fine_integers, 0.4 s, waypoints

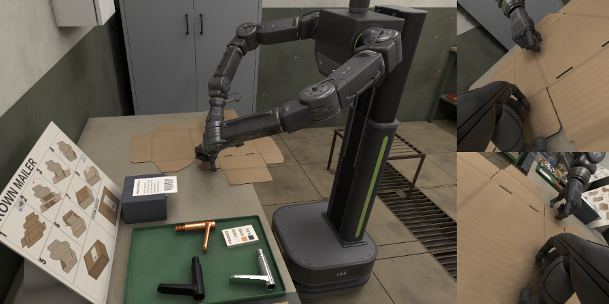R 520 -47 801, -1 -1 -100, 32 95 -1, 28, tips 13 11 90, 13 66 91, 5 37 62, -9 34 55, -18 32 50. L 585 165 802, 1 -7 -100, -19 98 -7, 30, tips 13 -10 91, 13 -68 91, 5 -37 62, -8 -34 56, -17 -33 50. Base. Camera 704 1084 1398, -17 -85 -51, -98 18 2
52043,-4698,80069,-5109,-30932,107,2805,1289,1099,9049,1315,6637,9094,549,3691,6248,-853,3355,5512,-1788,3227,5025,58459,16546,80185,-2997,31203,-1042,2998,1311,-970,9085,1341,-6778,9098,489,-3677,6240,-836,-3373,5557,-1748,-3263,5003,0,0,0

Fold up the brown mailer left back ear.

51929,-4811,79188,-5089,-30879,339,3280,1292,1028,9051,1118,7459,9496,573,3690,6206,-858,3364,5509,-1760,3218,5030,58583,15250,83838,-2969,31223,-1058,2781,1316,-1164,8989,1354,-6749,9166,489,-3674,6174,-846,-3448,5569,-1717,-3258,4993,23,14,-2
